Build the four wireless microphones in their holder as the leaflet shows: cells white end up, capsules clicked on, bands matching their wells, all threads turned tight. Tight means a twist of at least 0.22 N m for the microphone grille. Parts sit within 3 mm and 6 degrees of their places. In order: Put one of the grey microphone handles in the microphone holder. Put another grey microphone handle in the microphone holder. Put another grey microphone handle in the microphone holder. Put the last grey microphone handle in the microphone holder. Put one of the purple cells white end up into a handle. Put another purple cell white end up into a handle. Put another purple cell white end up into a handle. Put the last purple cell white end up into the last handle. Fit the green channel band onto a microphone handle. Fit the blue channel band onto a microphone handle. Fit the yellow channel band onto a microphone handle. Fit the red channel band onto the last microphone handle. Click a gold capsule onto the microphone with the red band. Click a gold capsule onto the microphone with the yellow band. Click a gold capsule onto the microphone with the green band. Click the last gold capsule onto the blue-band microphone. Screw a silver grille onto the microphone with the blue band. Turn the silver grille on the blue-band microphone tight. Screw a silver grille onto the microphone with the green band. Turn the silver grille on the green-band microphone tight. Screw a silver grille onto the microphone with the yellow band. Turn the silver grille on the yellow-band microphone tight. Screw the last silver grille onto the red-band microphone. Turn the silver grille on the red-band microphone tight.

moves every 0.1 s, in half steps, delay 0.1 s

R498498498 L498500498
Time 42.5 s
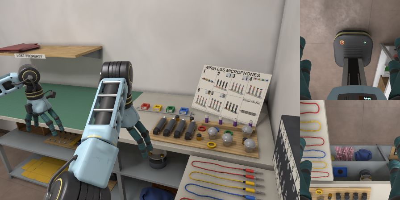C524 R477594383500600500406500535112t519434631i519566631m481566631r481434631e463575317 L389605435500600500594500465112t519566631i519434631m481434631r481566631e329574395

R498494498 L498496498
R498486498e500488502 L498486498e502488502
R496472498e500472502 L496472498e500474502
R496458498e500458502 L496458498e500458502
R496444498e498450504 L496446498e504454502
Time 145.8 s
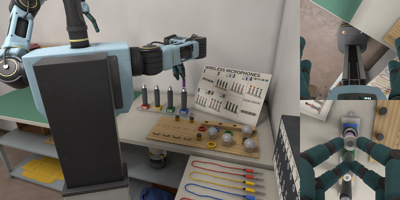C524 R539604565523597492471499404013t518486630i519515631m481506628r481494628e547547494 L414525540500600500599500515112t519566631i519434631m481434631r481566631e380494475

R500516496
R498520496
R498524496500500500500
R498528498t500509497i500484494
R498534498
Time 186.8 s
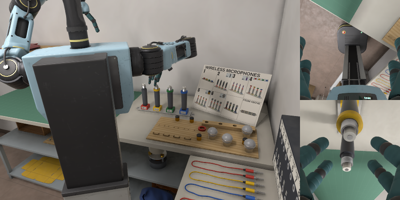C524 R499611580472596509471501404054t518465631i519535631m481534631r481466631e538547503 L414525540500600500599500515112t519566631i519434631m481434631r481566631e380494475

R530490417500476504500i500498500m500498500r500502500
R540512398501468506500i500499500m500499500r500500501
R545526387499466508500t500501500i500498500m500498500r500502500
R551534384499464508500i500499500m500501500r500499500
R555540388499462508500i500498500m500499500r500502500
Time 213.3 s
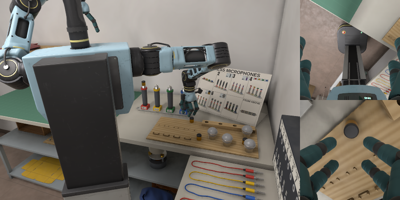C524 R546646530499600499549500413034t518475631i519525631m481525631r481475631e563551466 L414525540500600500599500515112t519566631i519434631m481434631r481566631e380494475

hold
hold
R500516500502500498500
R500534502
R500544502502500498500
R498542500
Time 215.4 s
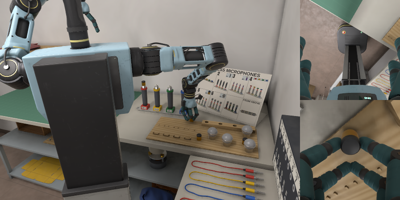C524 R547654530500600500549500413018t518484630i519518631m481506626r481495626e561552470 L414525540500600500599500515112t519566631i519434631m481434631r481566631e380494475

R470428523504500502500i500468483
R459424536506500501500
R450420545506502503500
R445418550508502503500
R439416554509500505500
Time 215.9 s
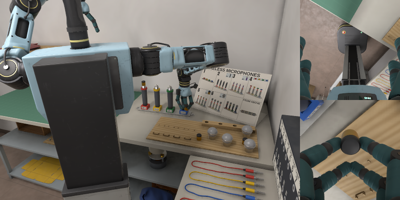C524 R539637537499600504548505413018t518484630i519518631m481506626r481495626e562550468 L414525540500600500599500515112t519566631i519434631m481434631r481566631e380494475

R435416557511500505500
R432416561511500505500
R430418561511500505500e481482550
R428422565511500505500e475478557 Le500498502
R424428568511500505500e468478561
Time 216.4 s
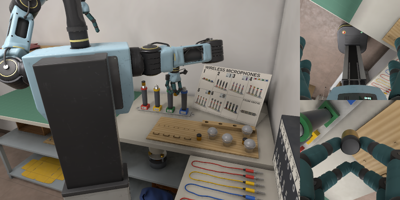C524 R524619551495599512548513413018t518484630i519518631m481506626r481495626e560548475 L414525540500600500599500515112t519566631i519434631m481434631r481566631e380494475

R420438570511502505500e462480566
R417450574511502505500
R419464574511500505500
R422480570510500503500
R435494555510500503500
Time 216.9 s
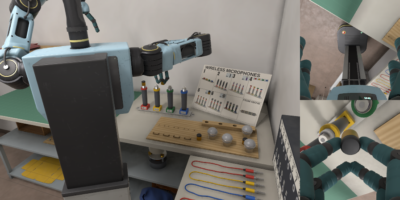C524 R507608568492598519547521414018t518484630i519518631m481506626r481495626e551543490 L414525540500600500599500515112t519566631i519434631m481434631r481566631e380494475

R455508537
R476514518
hold
hold
R498500498
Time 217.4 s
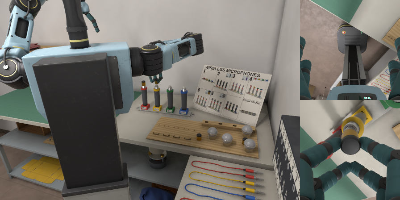C524 R499609575491597522547524415018t518484630i519518631m481506626r481495626e544544498 L414525540500600500599500515112t519566631i519434631m481434631r481566631e380494475

hold
hold
R498500498t500528486i500458471m500472480r500527481
R498502500498500500500t500531482i500454465m500469475r500531475
R498504500496500500500t500531482i500453464m500468474
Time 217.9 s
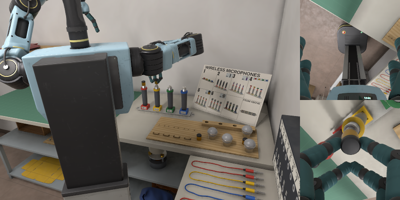C524 R499610575490597522547524415018t518484630i519518631m481505626r481496626e544544498 L414525540500600500599500515112t519566631i519434631m481434631r481566631e380494475

R498506500t500531482i500453463r500531474
R498506500
R498506500
R498506498
R498506498
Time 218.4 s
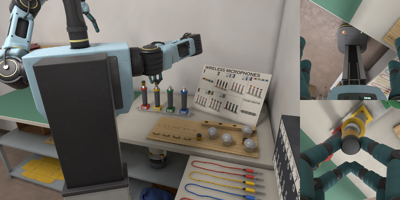C524 R499611576490597521547523414017t518484630i519518631m481505626r481496626e543544499 L414525540500600500599500515112t519566631i519434631m481434631r481566631e380494475

R498506498
R498504500
R496500502
R495498507
R493498509494500497500
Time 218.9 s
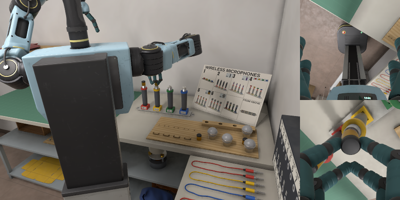C524 R499613576490597521547523414017t518484630i519518631m481505626r481496626e542545499 L414525540500600500599500515112t519566631i519434631m481434631r481566631e380494475

R493500509483500492500
R493500507475500488500
R495500507471500487500
R494500503475500488500
R496502498481500492500
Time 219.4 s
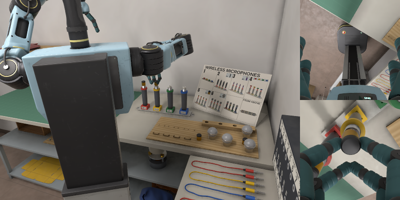C524 R498613578497600505548506412017t518484630i519518631m481505626r481496626e534545506 L414525540500600500599500515112t519566631i519434631m481434631r481566631e380494475

R497502494487500493500
R499504494
R499506494
R500508496
R500510496
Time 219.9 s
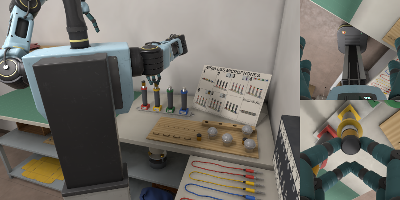C524 R498615578500600497548498412017t518484630i519518631m481505626r481496626e528546509 L414525540500600500599500515112t519566631i519434631m481434631r481566631e380494475

R500512498
R498516496
R500520498
R500524498
R502528498t500531481i500454465
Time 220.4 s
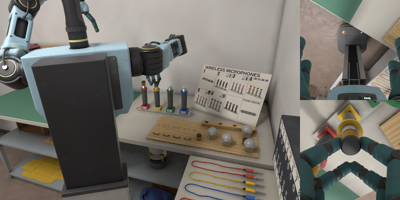C524 R498615578501600498548498412017t518485629i519518631m481505626r481496626e527546510 L413525539500600500599500515112t519566631i519434631m481434631r481566631e380494475

R500500500
hold
hold
hold
hold
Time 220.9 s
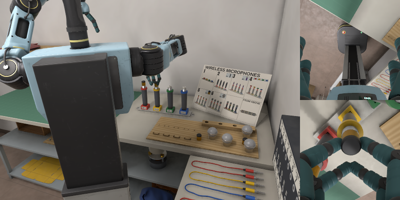C524 R498615578501600498547497412017t518485629i519518631m481505626r481496626e527546510 L414525540500600500599500515112t519566631i519434631m481434631r481566631e380495475

hold
hold
hold
R500500496t500520491i500468483m500479486r500521486
Rt500504499i500494498m500496498r500504498
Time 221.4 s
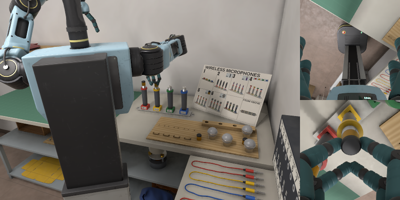C524 R498615578501600498548497412017t518485629i519518631m481505626r481496626e527546510 L414525540500600500599500515112t519566631i519434631m481434631r481566631e380494475

Rt500498500i500502500m500502500r500498500
Rt500496500i500503500m500503500r500496500
Rt500493500i500506500m500510501r500490501
Rt500491501i500506500m500513503r500487503
Rt500494501i500503500m500513503r500486504
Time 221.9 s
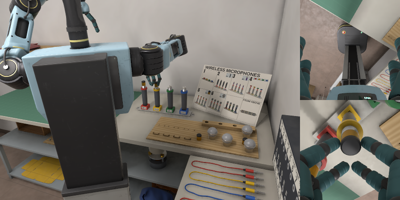C524 R498615578501600498548498412028t518479630i519523631m481512627r481489627e527546509 L414525540500600500599500515112t519566631i519434631m481434631r481566631e380494475

Rt500498501m500510503r500489503
Rr500493502
Rm500504501r500496501
R498490498
R498474496
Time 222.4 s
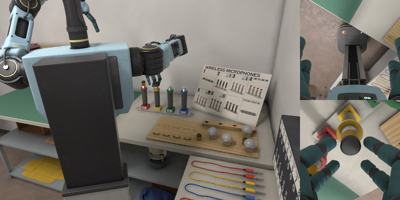C524 R498615578501600498548498412034t518475631i519525631m481524631r481476631e528546509 L414525540500600500599500515112t519566631i519434631m481434631r481566631e380494475

R498456496
R499442494
R506444481500498502500r500499500
R522464456498500504500
R535492428497500506500
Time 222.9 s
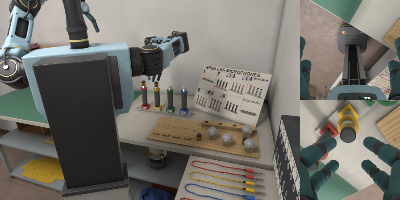C524 R499606576500600498548498412034t518475631i519525631m481525631r481476631e530543508 L414525540500600500599500515112t519566631i519434631m481434631r481566631e380494475

R547514409497500506500
R554530398495500509500
R558540392495498509500
R557544388493498511500
R557544386493500511500
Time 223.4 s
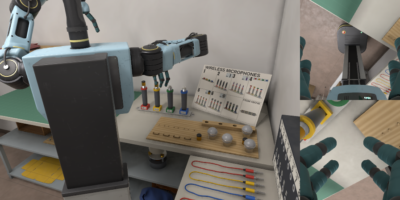C524 R510610556494600496548499413034t518475631i519525631m481525631r481475631e548544494 L414525540500600500599500515112t519566631i519434631m481434631r481566631e380494475

R557546386493500509500
R557546386493500509500
R557546386495498509500
R559546386495500511500
R559546386493500511500
